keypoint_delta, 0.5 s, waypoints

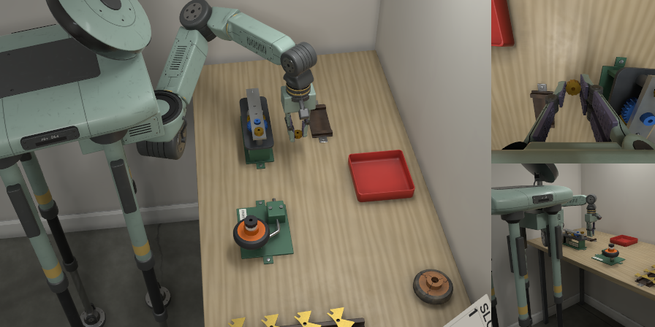R 90 1252 1310, 1 100 0, -99 1 -15, 24. Base. Camera 1337, -3 72 69, 100 4 0

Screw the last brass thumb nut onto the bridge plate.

R473455532475500523524499480 B500500500
